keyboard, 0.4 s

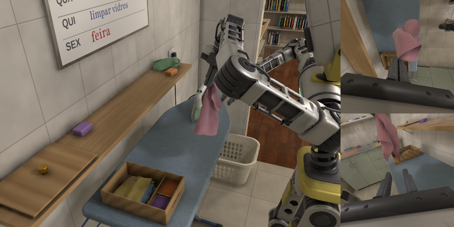R 231 569 1089, -60 21 -78, -79 1 61, 28. L 128 406 917, -32 95 1, 70 24 -67, 2. Base. Camera 1653, -1 50 87, 100 2 0

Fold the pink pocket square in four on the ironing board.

R> a19 f21 s26 k9 q6 j7 L> d3 r3 s2 e9 x2
